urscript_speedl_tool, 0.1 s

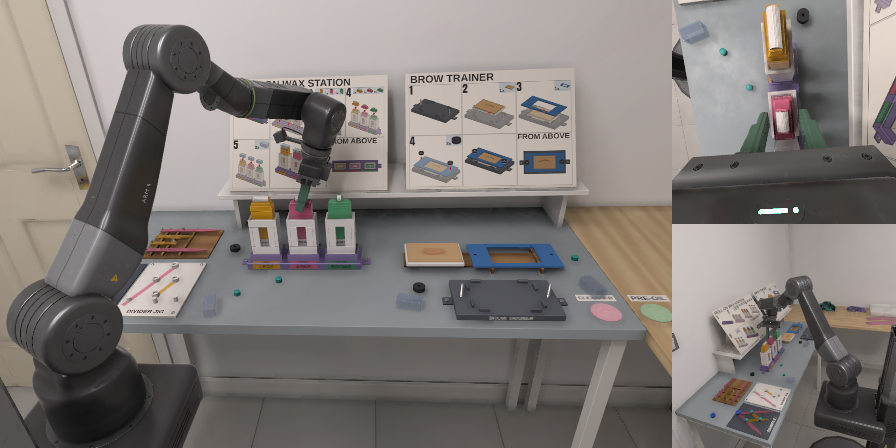R -108 483 1006, -31 95 2, 8 1 100, 38. Base. Camera 1504, -2 48 88, 100 5 0

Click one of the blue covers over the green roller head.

speedl(in_tool([0.026, -0.002, -0.072, 0.00, 0.00, 0.00]), a=5)
rq_move(167)
set_base([0.000, 0.000, 0.00])
